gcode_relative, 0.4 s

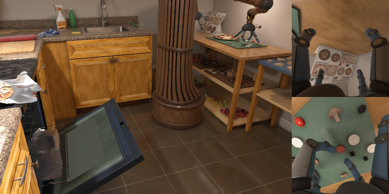R 618 -372 848, 0 0 -100, -98 19 0, 42, tips 0 -31 163, 143 0 160, 0 30 163, -146 0 158. L 687 301 946, 58 10 -81, -68 60 -41, 195, tips 0 110 179, 110 0 179, 0 -110 179, -110 0 179. Base. Camera -1848 -1466 1353, 61 66 -43, 74 -68 0

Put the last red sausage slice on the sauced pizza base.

T1 G91 G1 X-0.4 Y-1.1 Z-3.3 A0.2 B0.0 C0.1 S41.7
